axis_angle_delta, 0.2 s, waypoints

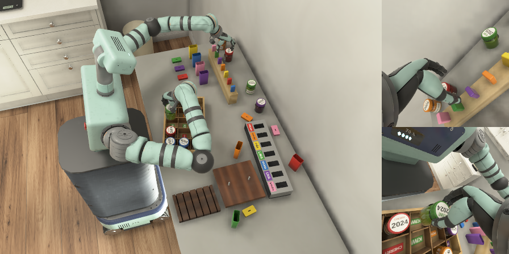R 313 -19 1020, 0 0 -100, -49 87 0, 39, tips 14 8 105, 18 61 105, 3 60 105. L 687 299 999, -1 -1 -100, -100 3 1, 65, tips 13 -1 105, 17 -78 106, 4 -78 105. Base. Camera 169 -902 2158, 15 54 -82, 96 -26 0

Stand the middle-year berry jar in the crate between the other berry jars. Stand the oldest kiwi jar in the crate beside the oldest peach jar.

right position: 0.0 0.1 -0.1; rotation: 0.84 0.20 0.50 0.2; gripper: 2.5; thumb: 0.1 2.3 -0.3; index: -0.1 -1.3 -0.3; middle: 0.0 -0.7 -0.2
left position: 3.2 4.0 -0.3; rotation: 0.05 -0.09 0.99 5.5; gripper: 6.5; thumb: 0.0 0.0 0.0; index: 0.1 -0.1 0.0; middle: 0.0 0.0 0.0
base: 0.0 0.0 0.0
